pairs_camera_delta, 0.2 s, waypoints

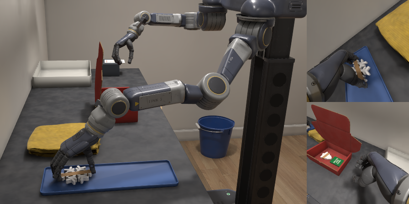R -133 -190 1736, 11 99 -8, -95 8 -31, 28, tips 15 25 124, 21 69 126, 4 68 125, -12 69 122, -27 71 109. L -224 200 1072, -3 94 33, 96 -7 27, 82, tips 15 3 125, 21 -95 127, 4 -93 125, -13 -92 121, -28 -103 103. Base. Camera 1355, 3 -94 -33

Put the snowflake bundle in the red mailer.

R: position x=+0 y=+0 z=+0 rotation rx=+0.4 ry=-0.1 rz=-0.2 grip=+1 thumb thumb_x=+0 thumb_y=+0 thumb_z=+0 index index_x=+0 index_y=+0 index_z=+0 middle middle_x=+0 middle_y=+0 middle_z=+0 ring ring_x=+0 ring_y=+0 ring_z=+0 little little_x=+0 little_y=-2 little_z=+0 | L: position x=+0 y=-14 z=-5 rotation rx=+0.1 ry=-0.6 rz=-0.1 grip=-15 thumb thumb_x=-1 thumb_y=-9 thumb_z=+1 index index_x=+0 index_y=+1 index_z=+0 middle middle_x=+0 middle_y=+10 middle_z=+0 ring ring_x=+0 ring_y=+0 ring_z=+0 little little_x=+0 little_y=+0 little_z=+0 | base forward=+0 left=-1 turn_left=+0.0
